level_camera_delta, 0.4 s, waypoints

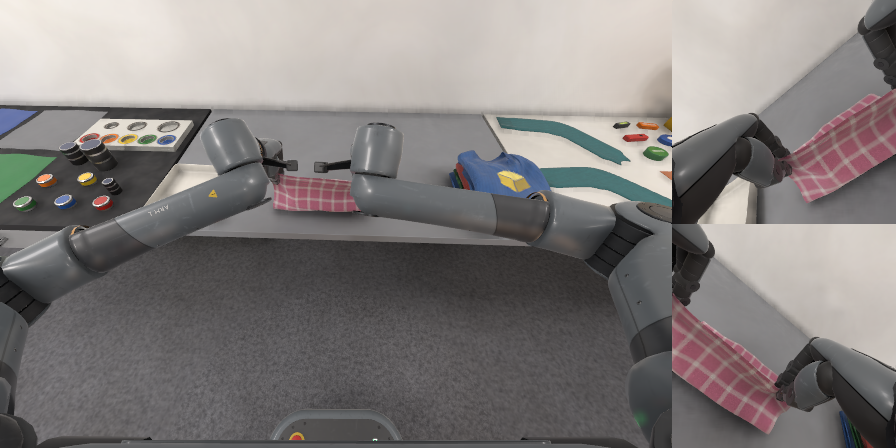R 53 416 479, 2 99 16, 4 -16 99, 0, tips 14 43 123, 24 48 124, 6 52 126, -13 48 121. L -138 416 490, 0 99 16, -5 16 -99, 0, tips 15 -43 123, 24 -50 125, 6 -49 126, -13 -48 121. Base. Head 0 50. Camera 1293, 0 77 64, 100 0 0

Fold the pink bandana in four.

R502512526476501501500t508535481i498479489m500486493r499501500 L501511526476500501500t507467482i498522489m500513493r500499500 B500500500 E500500
